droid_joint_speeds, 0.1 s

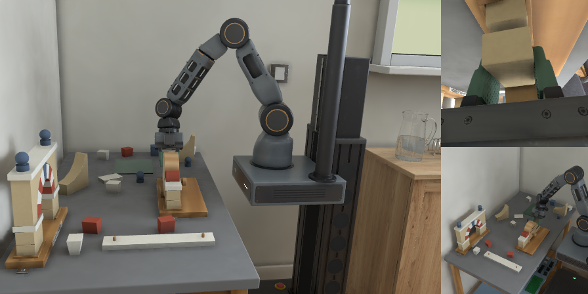R joints 11 23 124 34 42 52, 423 0 86, 0 38 -92, -100 0 0, 40. Torso joints 466. Base. Camera 504 1375 510, -18 -95 -25, -98 17 5

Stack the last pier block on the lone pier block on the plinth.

[-0.02, 0.12, -0.01, 0.10, -0.06, -0.09, 0.68, 0.000, 0.000, 0.000, 0.00]
